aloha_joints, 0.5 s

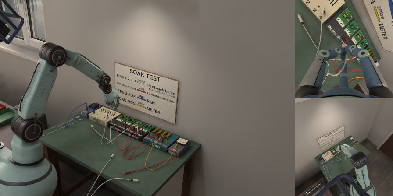R joints 9 15 108 12 24 50, 539 -70 205, 43 -1 -90, 33 -93 16, 1, tips 0 -7 146, 10 5 148, -6 3 146. Torso joints 262. Base. Camera -757 -1201 1131, 74 51 -45, 58 -81 3
[0.155, 0.261, 1.891, 0.201, 0.411, 0.877, 0.01, 0.000, -0.007, 0.146, 0.010, 0.005, 0.148, -0.006, 0.003, 0.146, 0.262, 0.000, 0.000, 0.000]

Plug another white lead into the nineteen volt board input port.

[0.223, 0.660, 1.294, 0.055, 0.951, 0.831, 0.00, 0.000, -0.002, 0.143, 0.001, 0.000, 0.144, 0.003, 0.002, 0.142, 0.262, 0.000, 0.000, 0.000]
